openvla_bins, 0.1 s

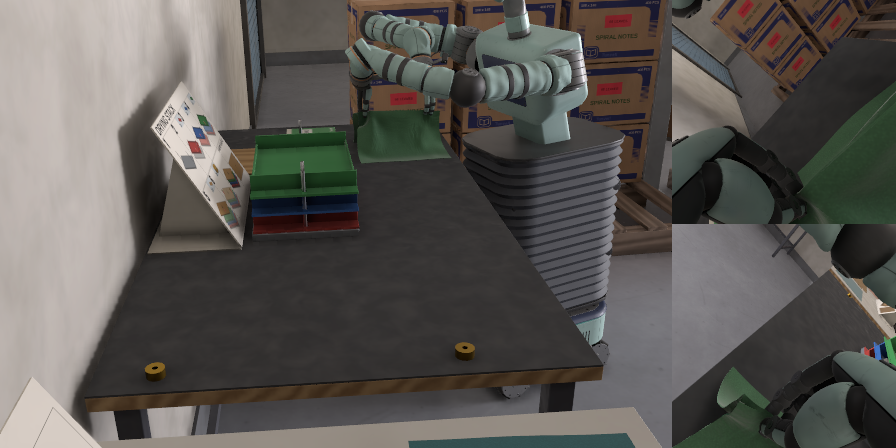R 258 -318 2030, 3 91 42, 6 42 -91, 0, tips 16 35 103, 19 48 105, 4 45 104. L 81 -310 2028, 3 92 40, 5 40 -92, 0, tips 13 -33 103, 18 -45 105, 2 -45 104. Base. Camera 1444, -3 -92 -39

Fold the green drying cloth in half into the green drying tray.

128 121 125 130 129 128 0 128 128 128 128 128 128 128 128 128 128 121 125 127 129 128 0 128 128 128 128 128 128 128 128 128 128 128 128
